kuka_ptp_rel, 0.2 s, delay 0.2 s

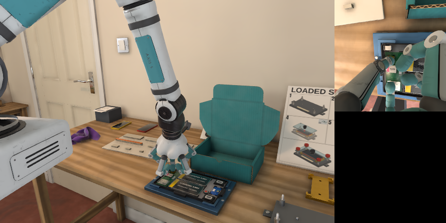R joints 35 42 120 66 17 61, 483 -217 35, 30 11 -95, -89 -33 -32, 20, tips 0 0 146, 25 -8 108, 16 22 108, -16 22 108, -25 -8 108. Torso joints 742. Base. Camera -210 -449 442, 91 32 -27, 32 -95 -4

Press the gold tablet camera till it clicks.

PTP_REL {A1 -0.02, A2 -3.36, A3 1.07, A4 -6.46, A5 1.13, A6 6.77}
GRIP(20.7)
